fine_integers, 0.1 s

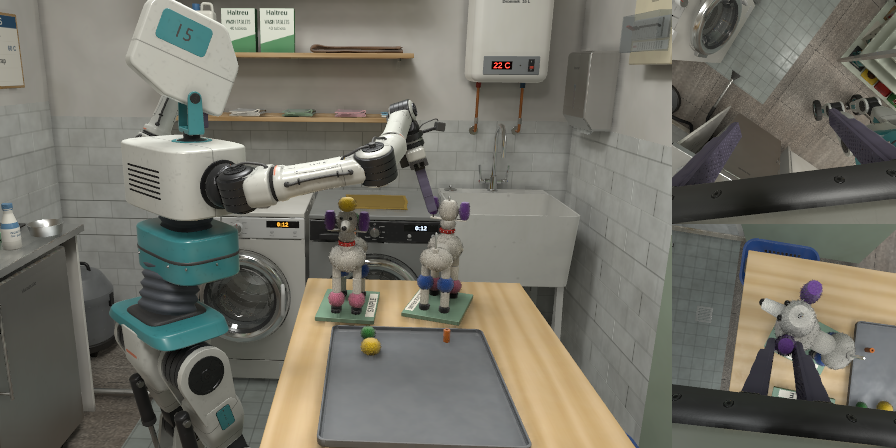R 558 -388 265, 22 -24 -94, -73 -68 1, 25. L 350 477 437, 0 0 -100, 0 -100 0, 128. Base. Camera -689 -1346 621, 66 71 -25, 73 -68 1
55802,-38822,26464,27236,-11761,4523,2525,34996,47652,43710,-31410,4,-7,12800,0,0,0

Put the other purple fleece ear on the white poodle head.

55803,-38822,25564,27237,-11764,4507,1551,34998,47642,43716,-31408,5,-7,12800,-21,-3,1
